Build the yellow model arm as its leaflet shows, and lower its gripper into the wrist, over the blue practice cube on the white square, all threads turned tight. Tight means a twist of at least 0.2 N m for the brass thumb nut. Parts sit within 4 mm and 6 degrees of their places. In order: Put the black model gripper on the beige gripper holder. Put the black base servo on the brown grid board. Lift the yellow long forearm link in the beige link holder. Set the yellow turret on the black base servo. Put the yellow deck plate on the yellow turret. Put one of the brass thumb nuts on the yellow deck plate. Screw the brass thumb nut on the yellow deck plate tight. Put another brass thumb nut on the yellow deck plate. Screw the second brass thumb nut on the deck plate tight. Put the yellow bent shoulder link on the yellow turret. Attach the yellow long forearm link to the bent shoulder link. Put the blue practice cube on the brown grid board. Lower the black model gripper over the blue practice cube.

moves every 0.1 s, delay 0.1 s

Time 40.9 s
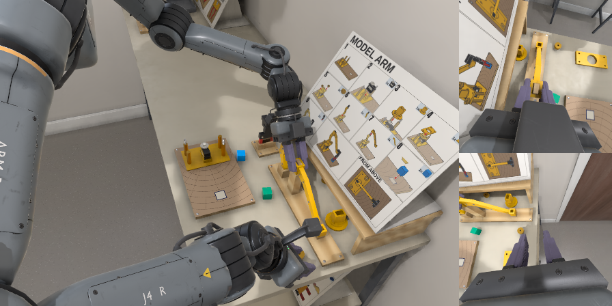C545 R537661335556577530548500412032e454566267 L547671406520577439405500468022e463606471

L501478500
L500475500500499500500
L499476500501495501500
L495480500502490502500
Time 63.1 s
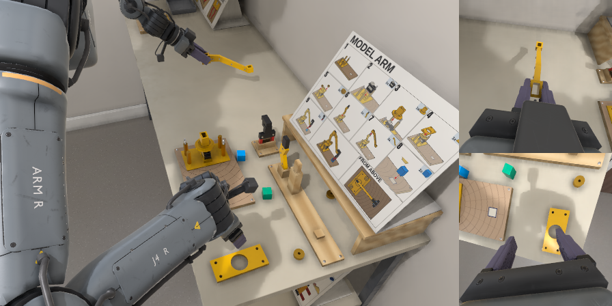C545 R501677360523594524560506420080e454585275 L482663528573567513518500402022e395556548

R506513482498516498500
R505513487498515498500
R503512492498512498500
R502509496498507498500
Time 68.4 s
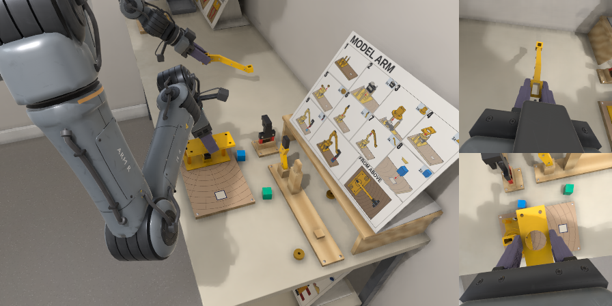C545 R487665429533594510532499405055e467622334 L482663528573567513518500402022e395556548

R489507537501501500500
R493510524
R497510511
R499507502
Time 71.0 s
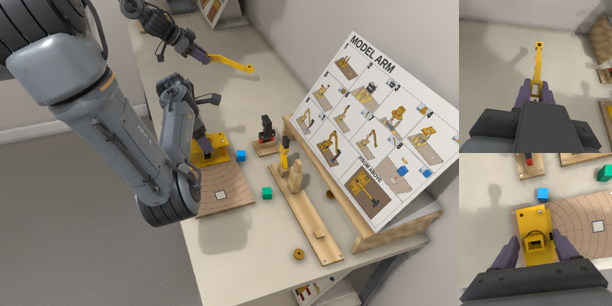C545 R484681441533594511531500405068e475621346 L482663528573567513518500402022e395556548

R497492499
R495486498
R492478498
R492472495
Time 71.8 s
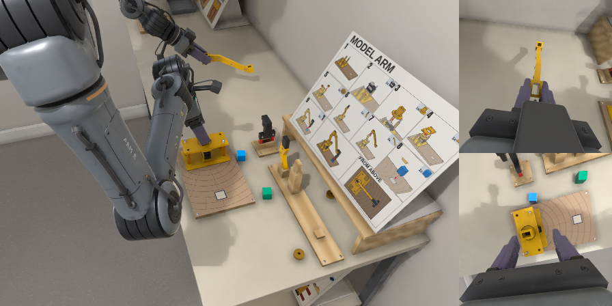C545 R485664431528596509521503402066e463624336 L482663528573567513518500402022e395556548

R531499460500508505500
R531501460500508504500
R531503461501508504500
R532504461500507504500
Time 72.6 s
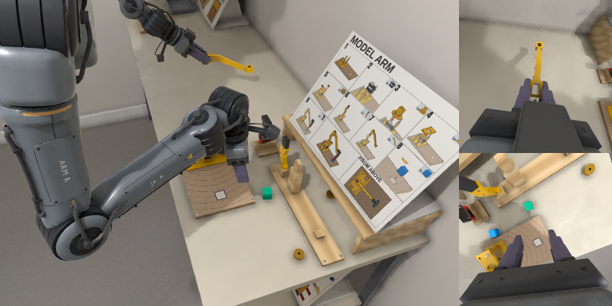C545 R513667395515599505498505400052e434626337 L482663528573567513518500402022e395556548

R532509463500507503500
R532510462500507503500
R531511463499507504500
R532512464499507504500
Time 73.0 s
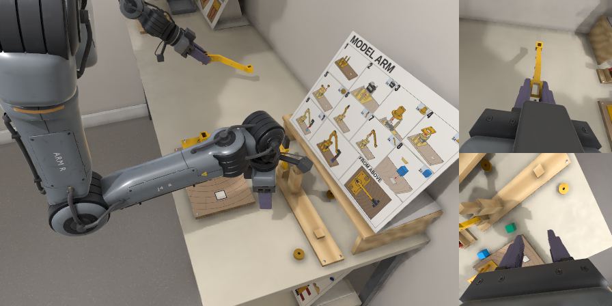C545 R526671378510599503487505401049e436627347 L482663528573567513518500402022e395556548

R533513464499508503500
R531516465499508504500
R526519469498508504500
R522519475498509504500
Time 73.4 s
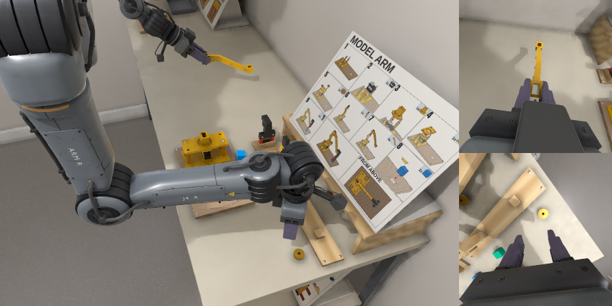C545 R540679362503600501474502403049e448627350 L482663528573567513518500402022e395556548

R514517483499507503500
R506512492499504502500
R501507498
hold
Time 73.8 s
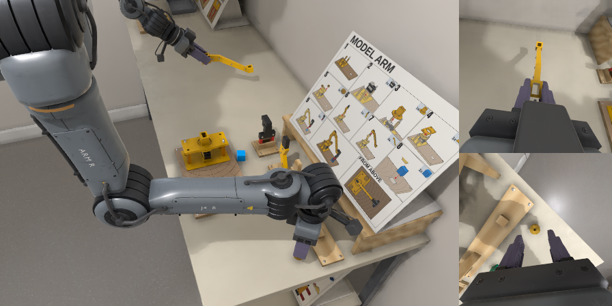C545 R543684357500600500467500405049e454626349 L482663528573567513518500402022e395556548

hold
hold
R500504500
R500509501
R500514501501501500500
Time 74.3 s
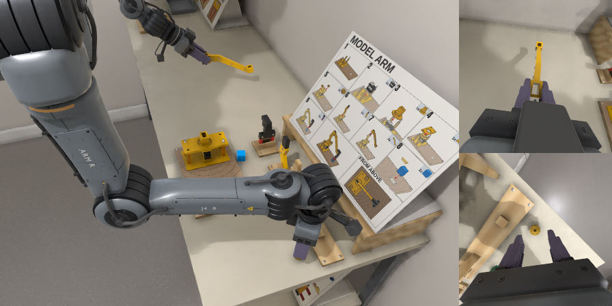C545 R543686358500600500467500405049e454626349 L482663528573567513518500402022e395556548

R501518501
R500519501
R500516501
R500513500
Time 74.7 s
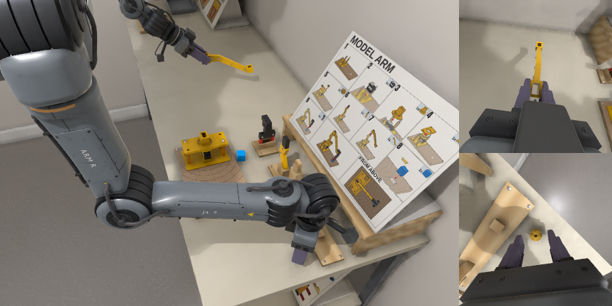C545 R544693358500600500467500406049e455626348 L482663528573567513518500402022e395556548

R500509499
R500505499
hold
hold
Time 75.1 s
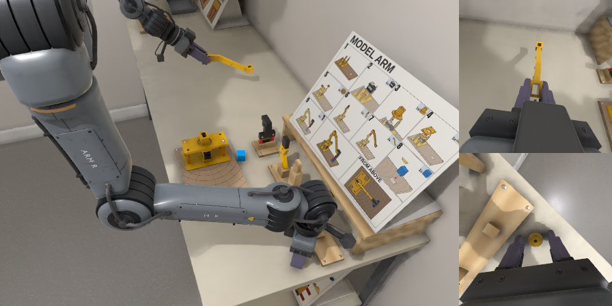C545 R544697358500600500467500406049e455626348 L482663528573567513518500402022e395556548

R500500501500500499460
R500500500500500500460
R500500500500500500460
hold
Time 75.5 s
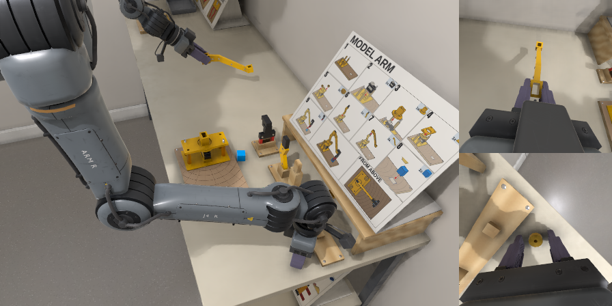C545 R544697358500600500467501406047e455626348 L482663528573567513518500402022e395556548

R500500500500500500460
R500500500500500500468
R500500500
hold
hold
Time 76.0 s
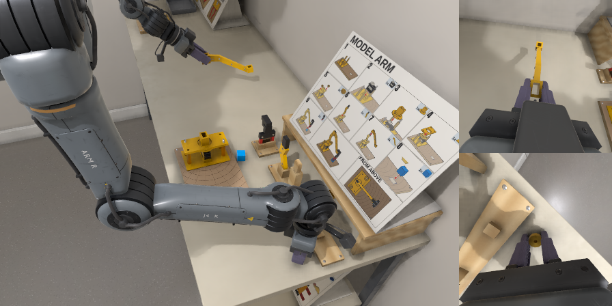C545 R544697358500600500467501406025e455626348 L482663528573567513518500402022e395556548

hold
R500497500 L500497500
R500491500e500491502 L500491500e500491500
R500484500e500482502 L500484500e502483500
R501482501e501480501 L501482501e502481500
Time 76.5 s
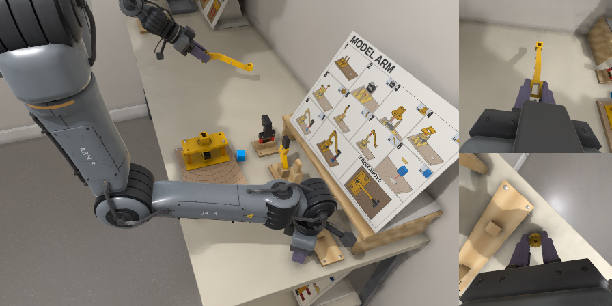C545 R544693358500600501467501406025e455622348 L482659528573567513518500402022e394552548

R500486500e501485500 L501486500e501485500
R500492500e500492500 L499492499e500492500
hold
L500500500
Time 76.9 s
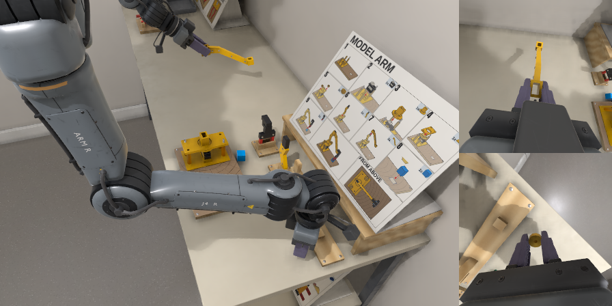C545 R544689358500600500467501406025e455618348 L482655528573567513518500402022e395548548

hold
hold
R498494503500502500500
R495487508500504500500
R489483518500505500500
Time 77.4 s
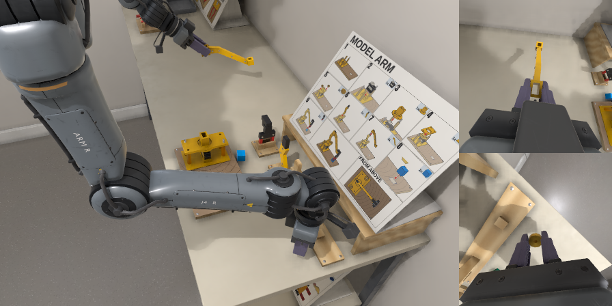C545 R543686360501600500464501407025e453618349 L482655528573567513518500402022e395548548

R484480527500506500500
R480481535500507501500
R479483539500507501500
R478485540500507500500
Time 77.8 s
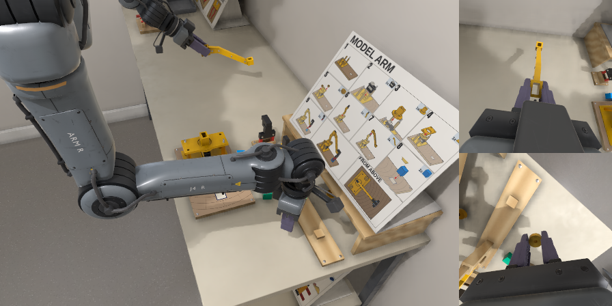C545 R534678374500600500454500411025e447619349 L482655528573567513518500402022e395548548

R477487541500506500500
R475489541500506501500
R476490541500506501500
R477491542500506500500
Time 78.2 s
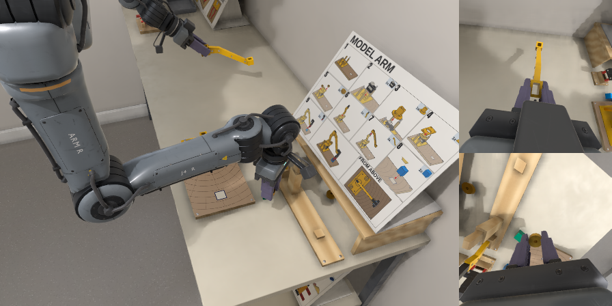C545 R524672393500600500446500416025e445619347 L482655528573567513518500402022e395548548

R477492543500506500500
R476493542500506500500
R476494542501506500500
R476496542501506501500
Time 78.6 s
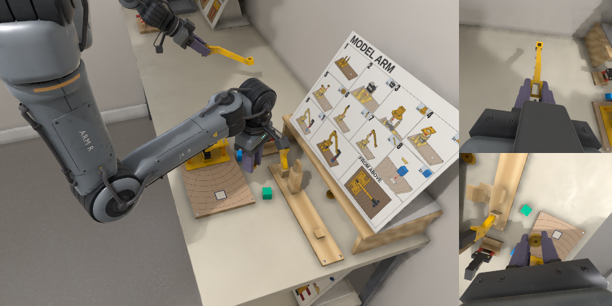C545 R513669412501600500438500421025e448619349 L482655528573567513518500402022e395548548

R476497542500506501500
R476499543500506500500
R476502542500507500500
R478507538501507500500
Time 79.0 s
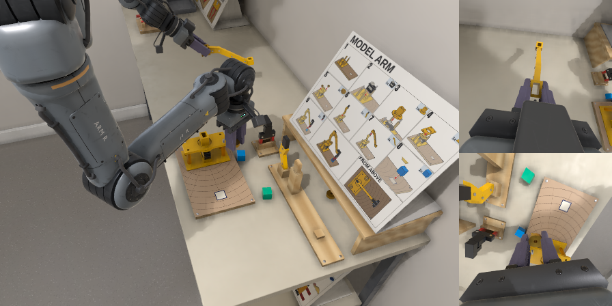C545 R502669431500600499430499428025e452618356 L482655528573567513518500402022e395548548

R482510531501507500500
R489511519500506500500
R495510509500504500500
R499506503
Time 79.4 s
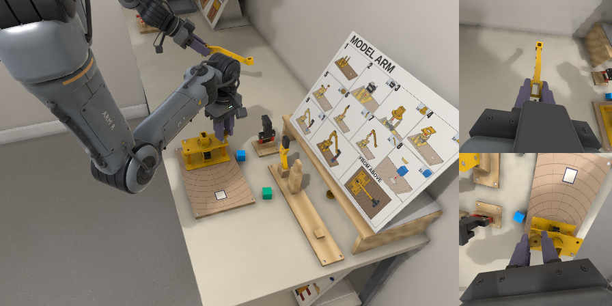C545 R497674440500600499424500435025e453617362 L482655528573567513518500402022e395548548

hold
R500500500
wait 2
R500502500501500500500
R500504500
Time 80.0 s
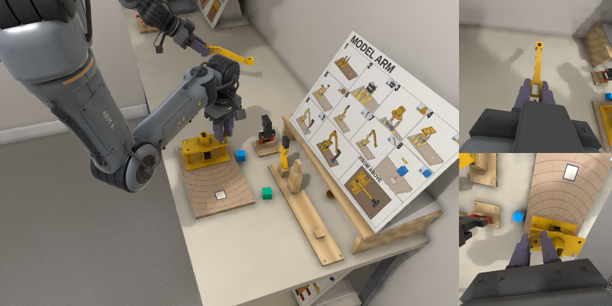C545 R497674440500600500424500435025e452617362 L482655528573567513518500402022e395548548

R500505500
R500504501
R500504501
R500505500
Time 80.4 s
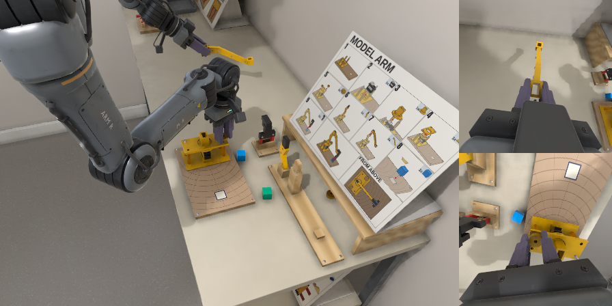C545 R497677440500600500424500435025e452617362 L482655528573567513518500402022e395548548

R501505500
R500504500
R500503500
hold
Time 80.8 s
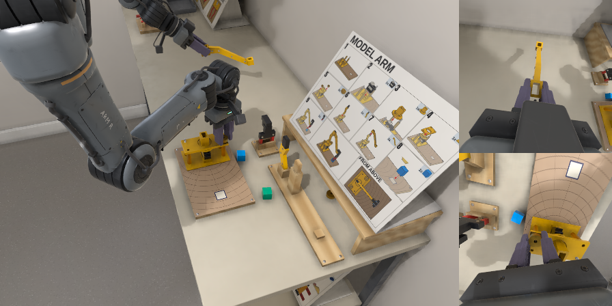C545 R497678440500600500424500435025e452617362 L482655528573567513518500402022e395548548

hold
R500502500
R500500500500504500500
R500500500500522500500
R500500500500541500500e500498508
R500500500500549500500
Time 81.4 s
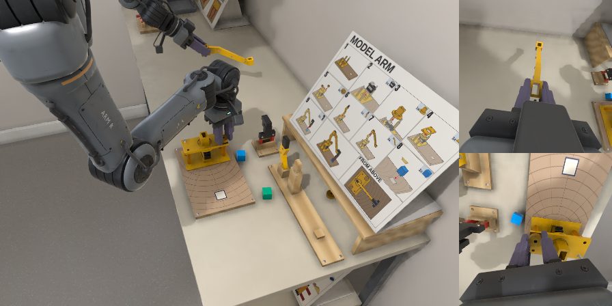C545 R497678440500600500411500455025e452617364 L482655528573567513518500402022e395548548

R500500500500550501500
R500500501501551500500
R500500501501551500500
R500500500501551501500
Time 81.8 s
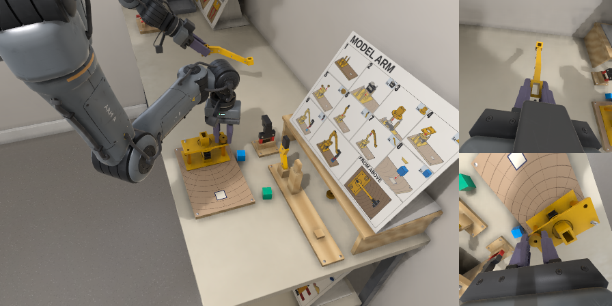C545 R497678440500600500405500530025e452616368 L482655528573567513518500402022e395548548

R500500500500548500510e500499508
R500500500500529500509
hold
hold
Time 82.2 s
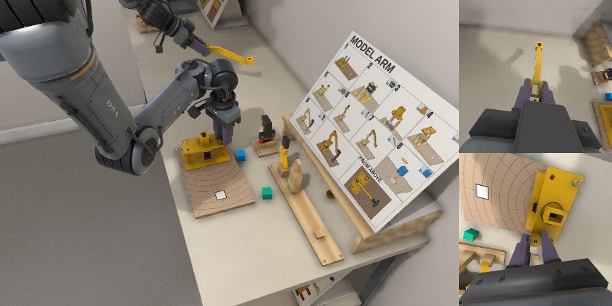C545 R497678440501600500435500576025e452615370 L482655528573567513518500402022e395548548

hold
hold
R500500501500497500500
R500500501500478500500
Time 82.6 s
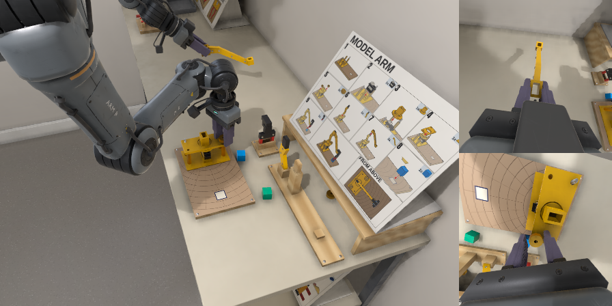C545 R497678440500600500434500575034e452615370 L482655528573567513518500402022e395548548

R500500500500457500500
R501500499500449500500
R501500499500448500500
R500500500500448500500
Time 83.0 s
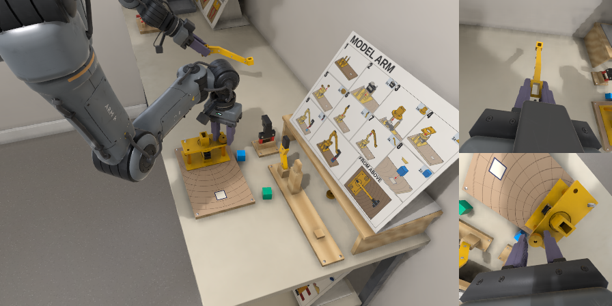C545 R497678441500600500402500521034e452617365 L482655528573567513518500402022e395548548

R499500500500448500500
R499500500500448500500
R500500500500448500500
R500500500501448500500
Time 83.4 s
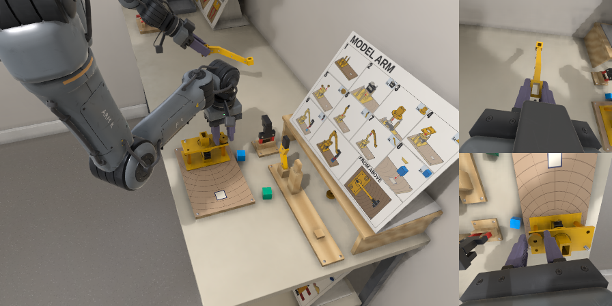C545 R497678440501600500418500443034e452617362 L482655528573567513518500402022e395548548

R500500500500448500500
R500500500500448500500
R501500501500448500500
R500500501500448500500
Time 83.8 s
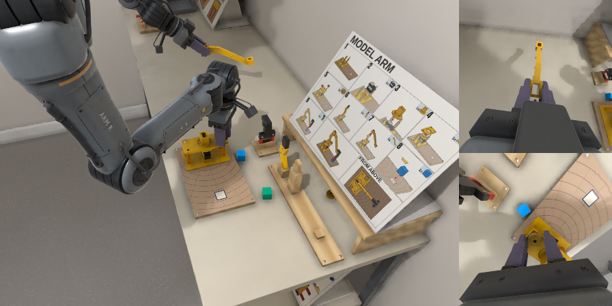C545 R497678440501600500485500401034e452617362 L482655528573567513518500402022e395548548

R500500500500448500500
R500500500500448500500
R500500500500448500500
R500500500500448501500e503499505
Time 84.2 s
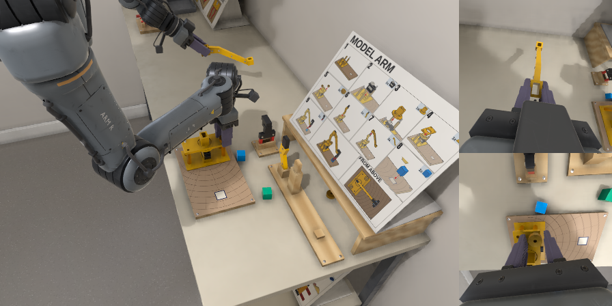C545 R497678441501600500562500421034e455617363 L482655528573567513518500402022e395548548

R500500500500452501500
R500500500500471500500
R501500500500490500500
R500500500
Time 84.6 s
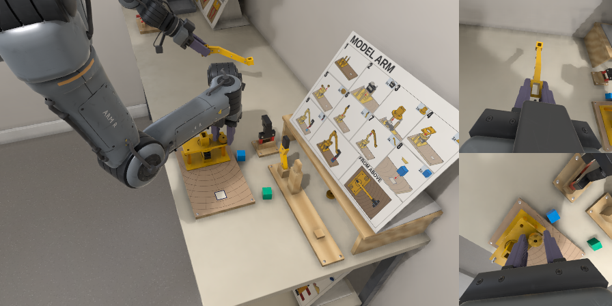C545 R497678440500600500594500467034e456616365 L482655528573567513518500402022e395548548

R499500501500501500466
hold
hold
hold
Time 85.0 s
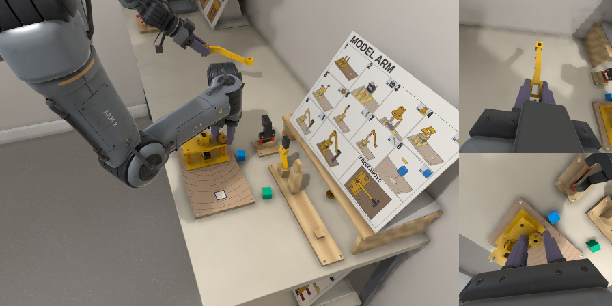C545 R497678441500600500594500467026e456616365 L482655528573567513518500402022e395548548

hold
hold
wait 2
R500500500500521500500
R500500500500542500500
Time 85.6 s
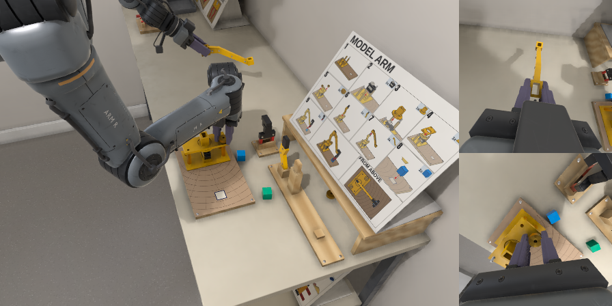C545 R497678441500600500589500455025e455616364 L482655528573567513518500402022e395548548

R500500500500548500500
R500500500500549500500
R500500500500549500500
R500500500500548500500
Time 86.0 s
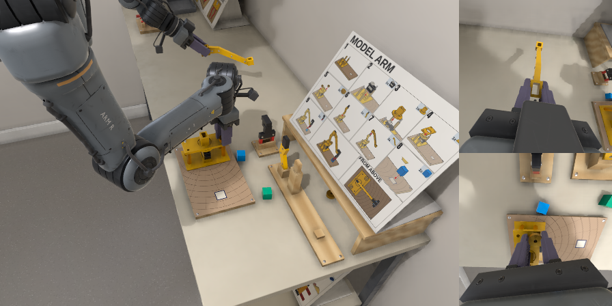C545 R497678441500600500534500406025e453617362 L482655528573567513518500402022e395548548

R500500500500548500500
R500500500501548500500
R500500500501548500500
R500500500500548501500
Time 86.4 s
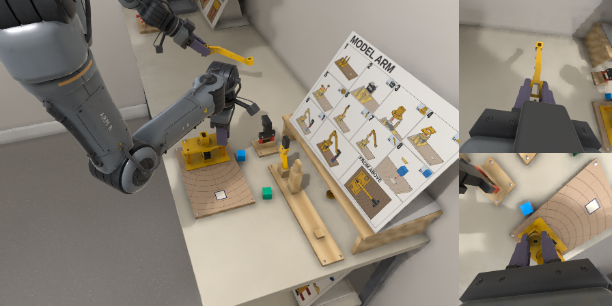C545 R497678441501600500461500408025e452617362 L482655528573567513518500402022e395548548

R500500500500549501500
R500500500501549500500
R500500500500548500500
R500500500500548500500
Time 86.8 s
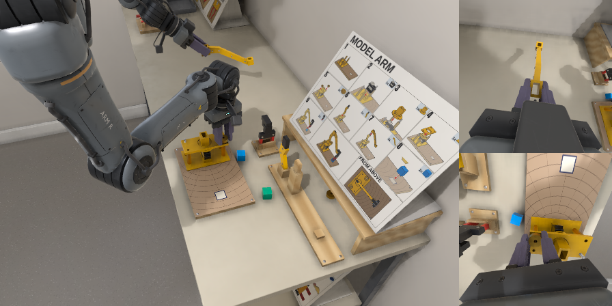C545 R497678441500600500408500460025e452617363 L482655528573567513518500402022e395548548

R500500500500548500500
R500500500500548500500
R500500500501548500500e500498511
R500500500501548500500
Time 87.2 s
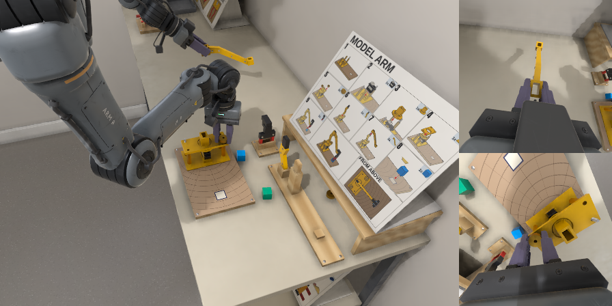C545 R497678441501600500406500534025e452617366 L482655528573567513518500402022e395548548

R500500500500548501500
R500500500500545501510
R500500500500527500509
R500500500501509500500
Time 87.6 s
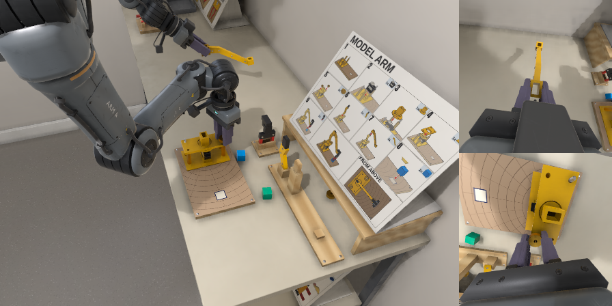C545 R497678441500600500442500582025e453615370 L482655528573567513518500402022e395548548

hold
R500500500500499500500
hold
R500500500500496500500
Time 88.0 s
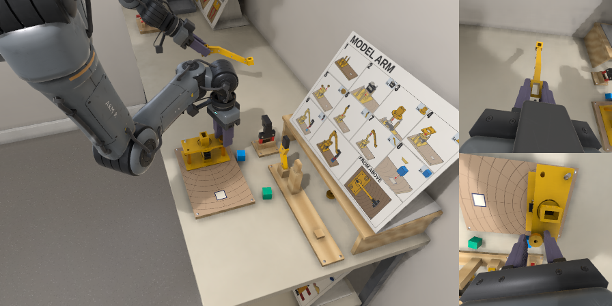C545 R497678441500600500443500582034e452616370 L482655528573567513518500402022e395548548

R500500500500477500500
R500500500500457500500
R500500499500449500500
R500500500500448500500
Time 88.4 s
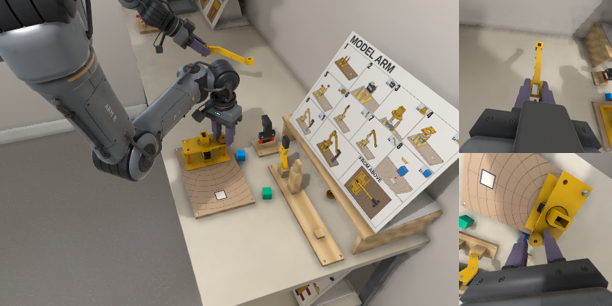C545 R497678441500600500409500540034e452617366 L482655528573567513518500402022e395548548

R500500500500448500500
R500500500500448500500
R500500500500448500500
R500500500500448500500
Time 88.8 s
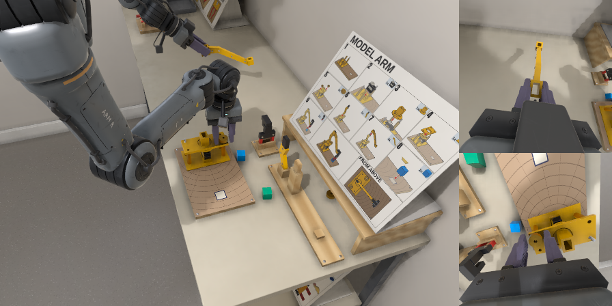C545 R497678441500600500408500461034e452617363 L482655528573567513518500402022e395548548

R500500500501448500500
R500500500501448500500
R500500500500448500500
R500500500500448500500
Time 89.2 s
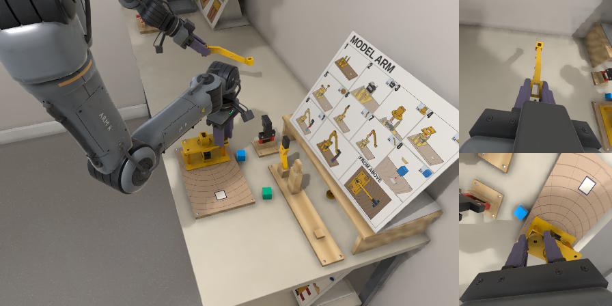C545 R497678440500600500465500406034e452617362 L482655528573567513518500402022e395548548

R500500500500448500500
R500500500500448500500
R500499501500448500500
R500499501500448500500
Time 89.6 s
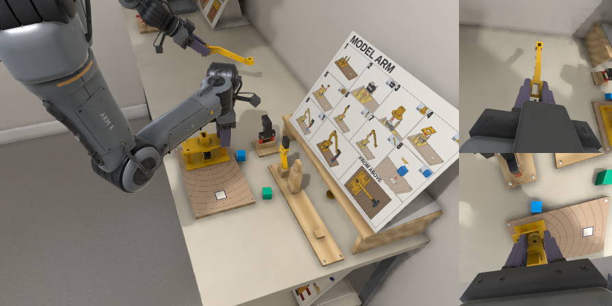C545 R497678441500600500544500410034e454617363 L482655528573567513518500402022e395548548

R500500500500448500500
R500500500500451500500e504498503
R500500500500470500500
hold
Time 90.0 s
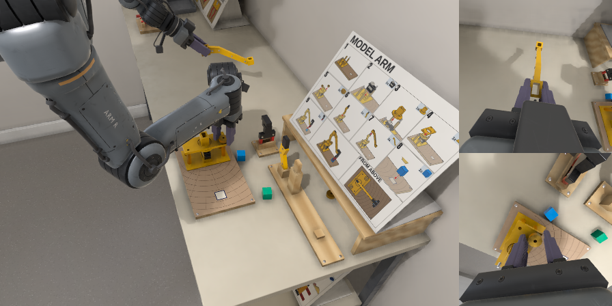C545 R497678441501600500590500457034e456616364 L482655528573567513518500402022e395548548

hold
R501500500500500501466
hold
hold
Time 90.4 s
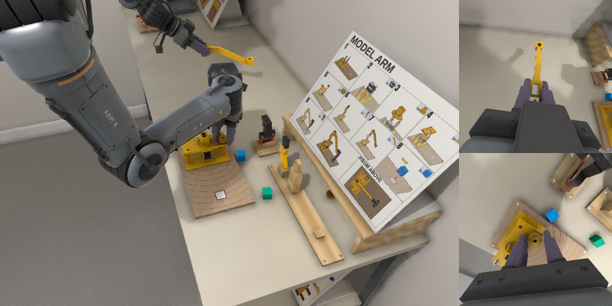C545 R497678440500600500591500458034e456616365 L482655528573567513518500402022e395548548

hold
R500500500
hold
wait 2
R500500500500523500500
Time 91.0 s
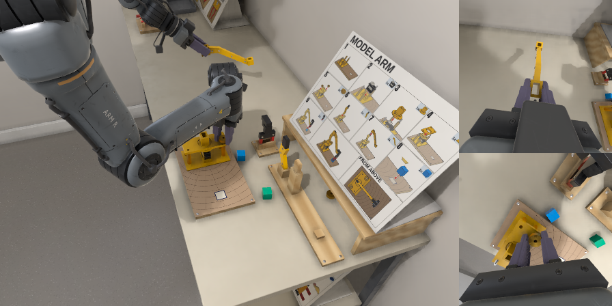C545 R497678441500600500591500458025e456616365 L482655528573567513518500402022e395548548

R500500500500546500500
R500500500500552500500
R500500500500553500500
R500500500500553500500
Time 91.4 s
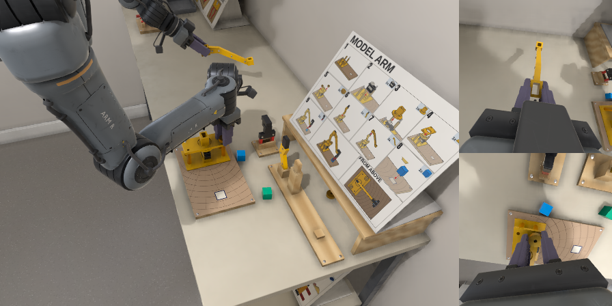C545 R497678441500600501546500411025e453617363 L482655528573567513518500402022e395548548

R500500500500553500500
R500500500500552500500
R500500500500552500500
R500500500500552501500
